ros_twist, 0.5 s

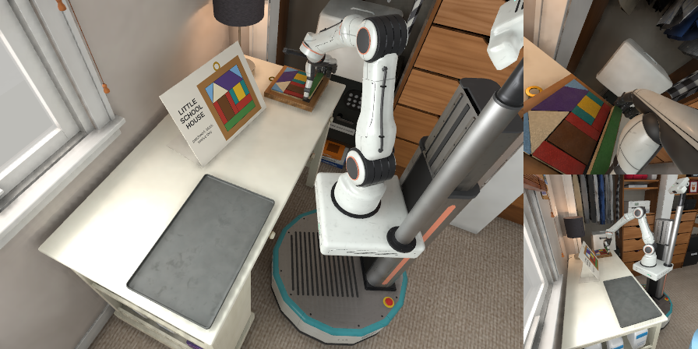R 168 -583 836, -4 2 -100, -40 -92 0, 136, tips 21 -30 166, 30 166 167, 6 166 170, -18 156 169, -40 153 142. Base. Camera 388 651 1760, 0 -61 -79, -100 -3 3

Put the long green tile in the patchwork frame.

twist: {linear: {x: -0.007, y: 0.000, z: 0.004}, angular: {x: -0.10, y: 0.04, z: 0.00}}
gripper: {position: 0.136}
thumb: {thumb_x: 0.003, thumb_y: 0.001, thumb_z: 0.001}
index: {index_x: -0.001, index_y: -0.003, index_z: 0.001}
middle: {middle_x: 0.000, middle_y: 0.000, middle_z: 0.000}
ring: {ring_x: 0.000, ring_y: 0.000, ring_z: 0.000}
little: {little_x: 0.000, little_y: 0.000, little_z: 0.000}
cmd_vel: {linear: {x: 0.000, y: 0.000}, angular: {z: 0.000}}
